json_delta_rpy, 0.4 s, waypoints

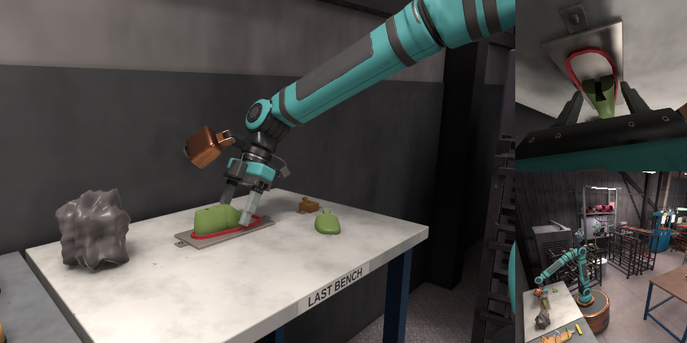R 490 352 31, -16 45 -88, -94 -34 0, 68. Camera -236 592 287, 91 -37 -20, -38 -93 -1

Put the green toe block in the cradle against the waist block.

{"arm": {"position": {"x": -1.0, "y": -26.6, "z": 56.8}, "rotation": {"roll": 1.3, "pitch": 0.5, "yaw": -14.0}, "grip": 0.98}}
